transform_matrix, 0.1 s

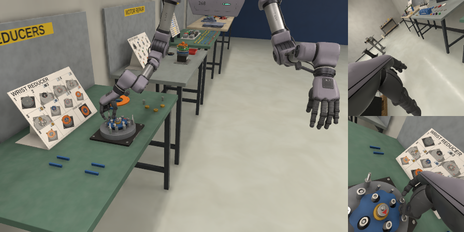R 428 -458 81, 3 -2 -100, 49 -87 4, 14, tips 15 26 124, 22 64 126, 5 45 63, -12 42 56, -28 40 51. L 592 425 300, 0 0 -100, -100 0 0, 96, tips 15 12 123, 26 -105 124, 5 -106 125, -16 -106 122, -40 -102 103. Base. Camera 1467 150 692, -86 -21 -46, -25 97 3
right matrix: 0.871 0.490 0.033 0.428 0.491 -0.871 -0.023 -0.458 0.018 0.036 -0.999 0.081; gripper: 0.014; thumb: 0.015 0.026 0.124; index: 0.022 0.064 0.126; middle: 0.005 0.045 0.063; ring: -0.012 0.042 0.056; little: -0.028 0.040 0.051
left matrix: 0.000 -1.000 0.000 0.592 -1.000 0.000 0.000 0.425 0.000 0.000 -1.000 0.300; gripper: 0.096; thumb: 0.015 0.012 0.123; index: 0.026 -0.105 0.124; middle: 0.005 -0.106 0.125; ring: -0.016 -0.106 0.122; little: -0.040 -0.102 0.103
base: 0.000 0.000 0.000

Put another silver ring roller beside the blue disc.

right matrix: 0.873 0.487 0.020 0.430 0.488 -0.873 -0.015 -0.440 0.010 0.023 -1.000 0.104; gripper: 0.012; thumb: 0.015 0.028 0.124; index: 0.022 0.065 0.126; middle: 0.005 0.044 0.068; ring: -0.012 0.041 0.060; little: -0.027 0.038 0.055
left matrix: 0.000 -1.000 0.000 0.593 -1.000 0.000 0.000 0.425 0.000 0.000 -1.000 0.300
